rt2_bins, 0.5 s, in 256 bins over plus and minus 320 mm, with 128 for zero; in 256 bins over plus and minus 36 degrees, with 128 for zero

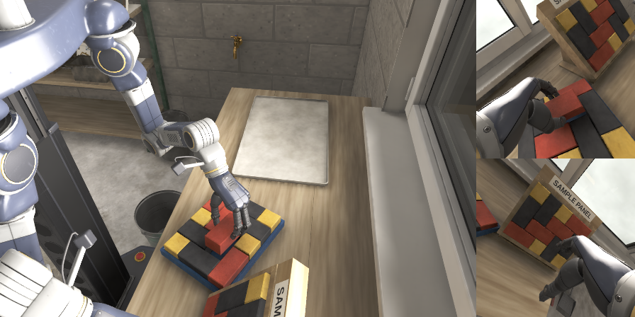R 340 -357 176, 0 0 -100, 100 0 0, 96, tips 15 -12 123, 21 106 124, 4 106 125, -13 107 122, -28 104 102. L 404 -29 98, -11 -23 -97, -91 42 0, 43, tips 15 -19 124, 23 -76 125, 7 -76 125, -10 -43 56, -22 -42 51. Base. Camera 572 -522 775, -19 73 -66, 98 21 -4

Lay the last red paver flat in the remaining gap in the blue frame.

0 128 128 128 128 128 128 0 128 128 128 128 128 128 128 128 128 128 128 128 128 128 128 128 128 126 126 130 128 181 128 128 128 128 128 128 128 128 128 128 128 128 128 128 128 128 128 128
